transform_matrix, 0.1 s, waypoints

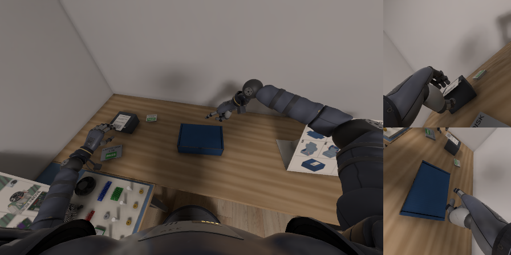R 555 -178 153, -9 -19 -98, 42 88 -21, 0, tips 30 83 86, 27 143 97, 5 40 64, -9 38 59, -21 38 55. L 539 433 85, 76 -19 -62, -57 26 -78, 38, tips 15 -20 124, 21 -74 125, 4 -73 125, -12 -74 121, -28 -76 109. Base. Head -1 52. Camera 126 -1 663, 61 -1 -79, -1 -100 0
right matrix: -0.903 0.420 -0.090 0.555 0.429 0.883 -0.189 -0.178 0.000 -0.210 -0.978 0.153; gripper: 0.000; thumb: 0.030 0.083 0.086; index: 0.027 0.143 0.097; middle: 0.005 0.040 0.064; ring: -0.009 0.038 0.059; little: -0.021 0.038 0.055
left matrix: -0.314 -0.572 0.758 0.539 -0.945 0.263 -0.192 0.433 -0.089 -0.777 -0.623 0.085; gripper: 0.038; thumb: 0.015 -0.020 0.124; index: 0.021 -0.074 0.125; middle: 0.004 -0.073 0.125; ring: -0.012 -0.074 0.121; little: -0.028 -0.076 0.109
base: 0.000 0.000 0.000
head: -0.010 0.911

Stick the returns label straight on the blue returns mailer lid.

right matrix: -0.903 0.420 -0.090 0.554 0.430 0.883 -0.190 -0.179 0.000 -0.210 -0.978 0.153; ring: -0.009 0.038 0.058; little: -0.021 0.038 0.054
left matrix: -0.310 -0.563 0.766 0.540 -0.946 0.265 -0.188 0.437 -0.097 -0.783 -0.615 0.086; thumb: 0.015 -0.020 0.125; ring: -0.012 -0.075 0.121
head: 0.002 0.907
